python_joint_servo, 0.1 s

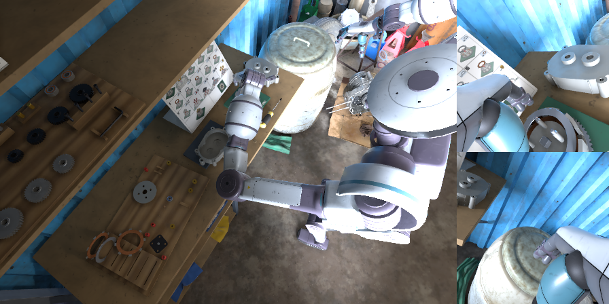R joints 62 140 -78 133 66 -11 48, 299 -653 151, 0 0 -100, 94 -35 0, 119, tips 21 -14 152, 30 130 154, 6 130 155. L joints 89 11 -70 99 41 -78 40, 692 -228 81, 1 0 -100, -79 62 -1, 119, tips 21 14 152, 33 -130 153, 9 -130 155. Torso joints 447. Base. Camera 327 560 1185, 23 -37 -90, -89 -45 -5
right.servo_j([1.085, 2.437, -1.367, 2.315, 1.145, -0.193, 0.843])
right.gripper.move(0.119)
right.move_thumb(0.021, -0.014, 0.152)
right.move_index(0.030, 0.130, 0.154)
right.move_middle(0.006, 0.130, 0.155)
left.servo_j([1.557, 0.200, -1.226, 1.724, 0.708, -1.355, 0.695])
left.gripper.move(0.119)
left.move_thumb(0.021, 0.014, 0.152)
left.move_index(0.033, -0.130, 0.153)
left.move_middle(0.009, -0.130, 0.155)
torso.move(0.447)
base.move(0.000, 0.000, 0.000)

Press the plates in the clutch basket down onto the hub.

right.servo_j([1.088, 2.434, -1.368, 2.315, 1.142, -0.197, 0.844])
left.servo_j([1.561, 0.213, -1.239, 1.744, 0.747, -1.326, 0.643])
left.move_thumb(0.022, 0.014, 0.152)
left.move_index(0.033, -0.130, 0.154)
